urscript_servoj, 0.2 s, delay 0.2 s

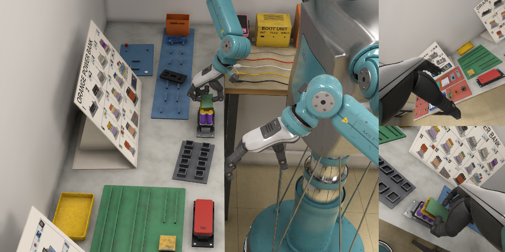R joints 95 32 -117 126 47 -83 123, 391 -132 916, -14 4 -99, 93 -32 -15, 19, tips 17 23 106, 17 69 107, 7 44 66. L joints 11 83 27 124 82 -89 31, 393 409 1179, 0 0 -100, -100 0 0, 96, tips 15 12 123, 21 -106 124, 4 -106 125. Torso joints 350. Base. Camera 664 1145 1997, -12 -73 -67, -99 16 1
servoj([1.6576, 0.5538, -2.0470, 2.2026, 0.8259, -1.4532, 2.1516]) # right
rq_move(206) # right
set_thumb([0.017, 0.023, 0.106]) # right
set_index([0.017, 0.069, 0.107]) # right
set_middle([0.007, 0.044, 0.066]) # right
servoj([0.1857, 1.4438, 0.4712, 2.1670, 1.4313, -1.5583, 0.5343]) # left
rq_move(0) # left
set_thumb([0.015, 0.012, 0.123]) # left
set_index([0.021, -0.106, 0.124]) # left
set_middle([0.004, -0.106, 0.125]) # left
set_torso([0.350])
set_base([0.000, 0.000, 0.0000])

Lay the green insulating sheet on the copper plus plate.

servoj([1.6532, 0.5091, -2.0536, 2.1720, 0.8538, -1.4979, 2.1399]) # right
rq_move(214) # right
set_thumb([0.016, 0.024, 0.105]) # right
set_index([0.017, 0.065, 0.106]) # right
set_middle([0.006, 0.044, 0.066]) # right
servoj([0.1854, 1.4434, 0.4710, 2.1661, 1.4309, -1.5582, 0.5333]) # left
set_base([0.000, 0.000, -0.0001])
